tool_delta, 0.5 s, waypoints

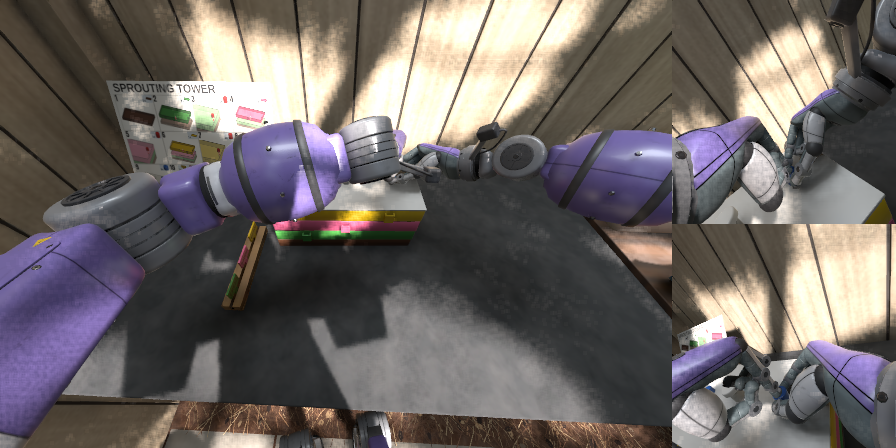R 128 325 402, -83 55 -9, -5 9 99, 7, tips 16 31 124, 15 61 125, 7 45 62, -10 43 55. L 121 309 396, 19 94 30, -27 34 -90, 0, tips 21 -44 80, 17 -48 125, 6 -44 74, -10 -40 66. Base. Camera 480, 0 78 63, 100 0 0

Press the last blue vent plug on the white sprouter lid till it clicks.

R499501500500500500493t500516495i503483494m500499501r500499501 L497505513499499500500t500500500i500501500m500500502r500500500 B500500500
